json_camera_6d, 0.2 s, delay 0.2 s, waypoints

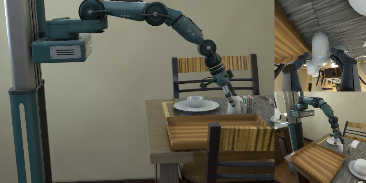R 365 37 1694, 46 89 9, 25 -23 94, 51, tips 0 -35 122, 10 31 123, -10 31 123. Camera 495, -4 -97 -22
{"arm": {"position": [0.365, 0.037, 1.694], "rotation": [-0.853, 0.406, 0.327, 0.253, -0.225, 0.941], "gripper": 0.051, "thumb": [0.000, -0.035, 0.122], "index": [0.010, 0.031, 0.123], "middle": [-0.010, 0.031, 0.123]}}

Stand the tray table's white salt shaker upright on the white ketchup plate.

{"arm": {"position": [0.368, 0.041, 1.695], "rotation": [-0.852, 0.410, 0.327, 0.253, -0.225, 0.941], "gripper": 0.050, "thumb": [0.000, -0.032, 0.122], "index": [0.010, 0.031, 0.123], "middle": [-0.010, 0.031, 0.123]}}
